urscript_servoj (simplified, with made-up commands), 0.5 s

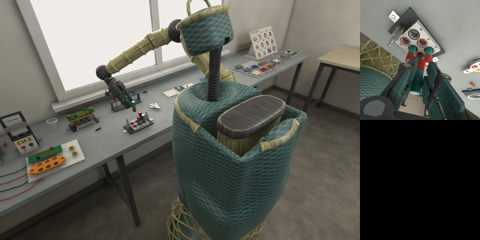R joints 125 0 52 86 147 93 22, 638 103 996, -44 -33 -83, 60 -80 0, 20. Torso joints 566. Base. Camera -428 508 1637, 66 -48 -58, -61 -79 -3
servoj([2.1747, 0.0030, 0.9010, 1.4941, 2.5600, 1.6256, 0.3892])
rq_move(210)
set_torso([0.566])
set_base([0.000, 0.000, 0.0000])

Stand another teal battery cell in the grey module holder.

servoj([2.1073, -0.0220, 0.8768, 1.5079, 2.5326, 1.5677, 0.4044])
rq_move(255)
set_base([0.000, 0.000, 0.0002])
